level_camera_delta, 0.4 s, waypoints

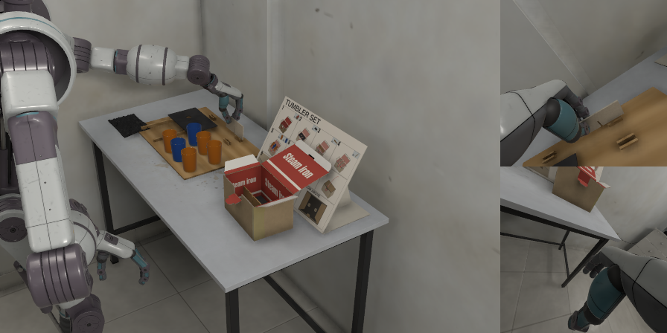R -389 1241 1439, 0 100 1, 100 0 -3, 97, tips 22 -1 153, 30 117 154, 6 117 154. L -88 1125 2215, 1 100 -1, -86 0 -51, 0, tips 21 -48 153, 34 -66 154, 9 -66 154. Base. Camera 1926, -1 52 86, 100 1 0

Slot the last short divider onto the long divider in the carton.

R500500500500500500501i500500500m500500500 L511448443500517500500t501488496i499506498m499506497 B500500500
